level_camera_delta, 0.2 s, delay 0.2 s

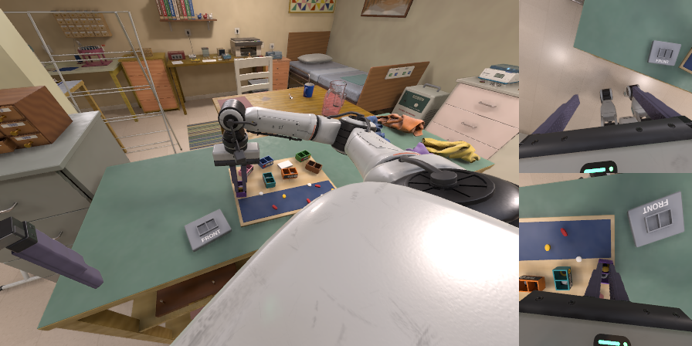R -65 444 402, 0 100 0, -100 0 -9, 16. L -280 271 24, 0 100 0, 66 0 75, 128. Base. Head -48 43. Camera 496, 0 68 73, 100 0 0

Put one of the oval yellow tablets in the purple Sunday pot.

R500493500500500500497 E500500
